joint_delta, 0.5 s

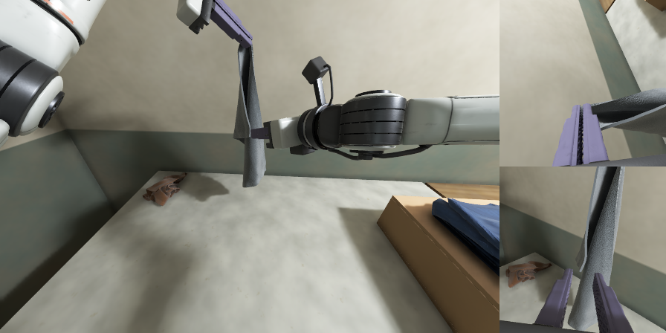R joints 122 34 -106 115 -133 42 79, 575 19 1207, 78 52 -34, 55 -83 0, 31. L joints 117 11 -56 31 90 -76 -88, 697 72 1411, 63 -60 -50, -57 8 -82, 3. Torso joints 366. Base. Head 6 32. Camera 159 9 1358, 85 8 -52, 10 -100 0

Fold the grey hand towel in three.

R496432504440532537503500 L500500500501500500500497 B500500500 E500501
